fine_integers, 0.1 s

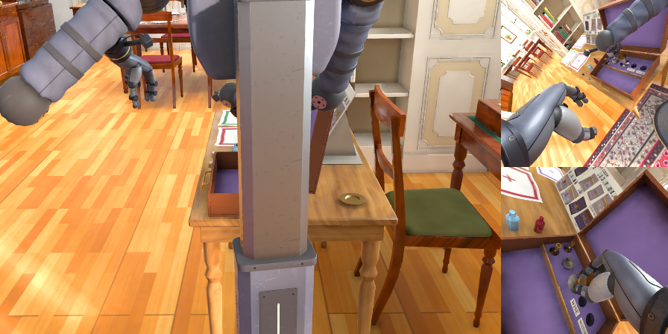R 505 -62 151, 0 0 -100, 50 -86 0, 4, tips 16 33 124, 17 58 126, 7 45 63, -10 43 56, -22 42 51. L 330 268 377, 0 0 -100, -86 51 0, 52, tips 15 -13 125, 23 -81 126, 6 -80 125, -10 -40 66, -22 -39 59. Base. Camera -1038 172 742, 91 -13 -39, -14 -99 -2
50469,-6152,15120,30308,8197,-44,374,1610,3261,12438,1671,5753,12567,681,4517,6258,-1014,4254,5597,-2187,4185,5098,33026,26847,37661,15540,-27272,-16,5210,1544,-1345,12467,2327,-8068,12585,625,-8043,12517,-977,-4033,6558,-2161,-3860,5903,0,0,0

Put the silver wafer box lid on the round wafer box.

54289,-8094,14850,30420,7788,-47,0,1788,4795,11977,1850,4202,11959,681,4517,6246,-1028,4281,5589,-2141,4158,5125,33090,26843,37672,15538,-27271,-26,5213,1537,-1360,12466,2323,-8065,12587,630,-8074,12513,-981,-4027,6562,-2140,-3863,5909,0,-3,1
